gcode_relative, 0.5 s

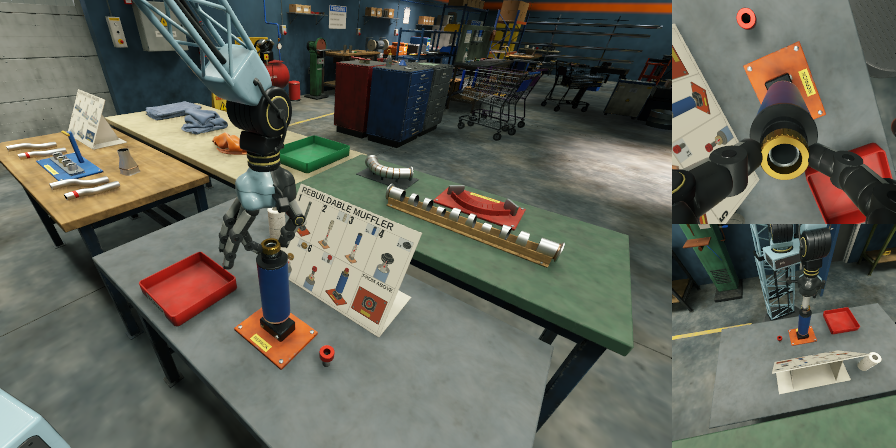R 593 -115 296, -1 0 -100, -75 66 1, 34, tips 0 -29 175, 30 96 176, 0 28 177, -30 94 176. Base. Camera 136 -439 702, 79 30 -54, 38 -92 4

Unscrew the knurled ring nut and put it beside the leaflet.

G91 G1 X-0.2 Y0.1 Z17.9 A0.2 B-0.1 C-0.1 S18.8
